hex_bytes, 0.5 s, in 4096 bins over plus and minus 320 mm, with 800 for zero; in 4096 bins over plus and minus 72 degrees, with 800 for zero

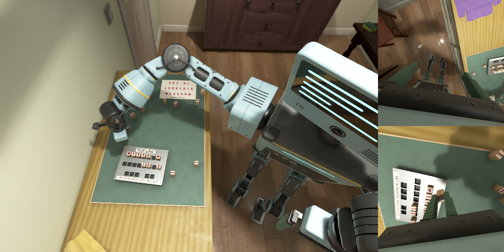R -289 841 461, -1 100 -1, -32 0 95, 17. L 251 503 35, 0 100 0, -84 0 53, 110. Base. Camera 949, 0 84 54, 100 0 0

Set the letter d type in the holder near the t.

7C45FE85B7FD7FCA83FF5800800800800800800000800800800
